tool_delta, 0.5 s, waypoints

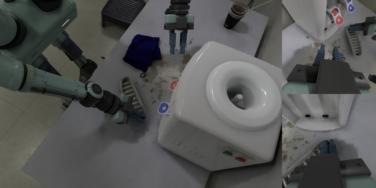R 50 747 227, 76 64 -14, -18 0 -98, 6. L 175 619 449, 6 68 -73, -100 0 -8, 26. Camera 794, 6 91 40, 100 -7 0

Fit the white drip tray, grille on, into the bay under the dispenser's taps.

R498508504460499533494 L500500500
